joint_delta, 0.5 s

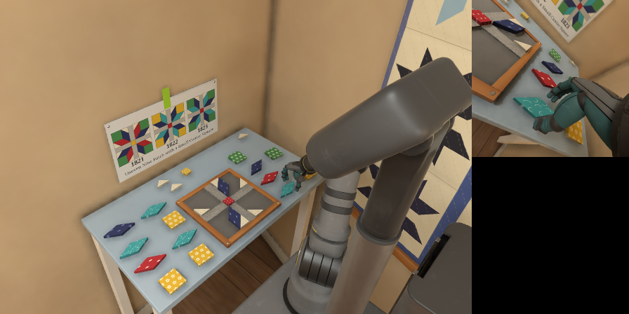R joints 67 17 13 120 56 26 -92, 361 -293 857, 0 1 -100, 98 -21 0, 50, tips 13 8 105, 17 71 106, 4 70 105. Torso joints 488. Base. Camera -133 481 1691, 55 -55 -63, -70 -71 1

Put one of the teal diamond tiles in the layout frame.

R501519511500522480477501t500500500i500500500m500500500 B500500500
